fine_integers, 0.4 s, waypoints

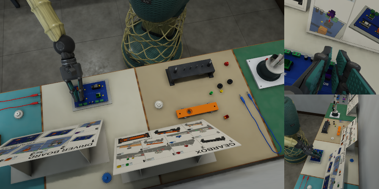R 842 -78 66, 66 45 -60, 56 -83 0, 12. Base. Camera 1025 302 924, -33 -12 -94, -38 93 1
84202,-7765,6612,-24808,-7615,-12346,1186,0,0,0

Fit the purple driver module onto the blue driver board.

84169,-7725,5673,-24793,-7610,-12298,4,-2,1,1
